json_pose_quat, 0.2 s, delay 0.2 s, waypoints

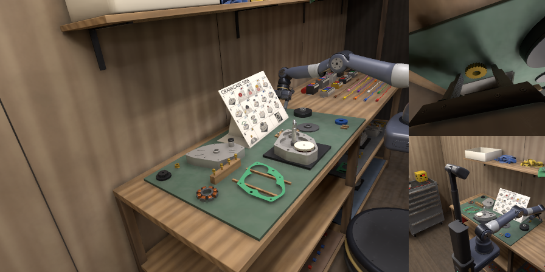R 737 -17 28, 0 48 -88, -100 0 0, 68. Base. Camera 8 1362 581, 65 -65 -40, -74 -66 -13
{"arm": {"position": [0.737, -0.017, 0.028], "rotation": [0.177, -0.685, 0.685, 0.176], "gripper": 0.068}, "base": [0.000, 0.000, 0.000]}

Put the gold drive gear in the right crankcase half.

{"arm": {"rotation": [0.174, -0.688, 0.683, 0.173], "gripper": 0.042}}
